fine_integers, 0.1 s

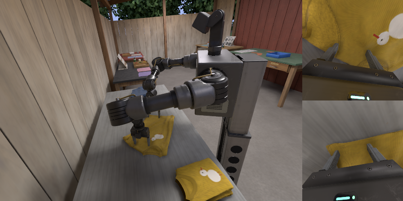R 457 -149 14, 0 0 -100, -100 -2 0, 84. L 453 174 15, 0 0 -100, -100 -1 0, 84. Base. Camera 146 820 680, 28 -85 -45, -96 -27 -9
45671,-14926,1436,22396,-21995,57,8419,45270,17447,1486,22312,-22066,-4,8439,0,0,0

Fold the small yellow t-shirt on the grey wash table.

45391,-14941,1176,22352,-22053,-33,7621,45060,17492,1222,22314,-22066,-3,7643,0,0,0
